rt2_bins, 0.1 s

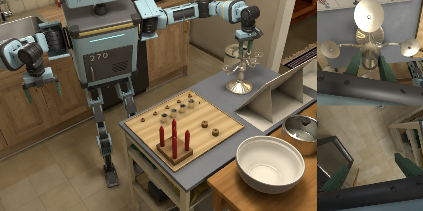R 378 -346 290, 0 0 -100, 0 100 0, 110. L 337 682 237, 0 0 -100, -7 -100 0, 39. Base. Camera 1551 -259 1077, -73 26 -63, 37 93 -4

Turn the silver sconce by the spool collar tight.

0 128 128 128 128 128 128 0 128 128 128 128 128 128 164 128 128 128
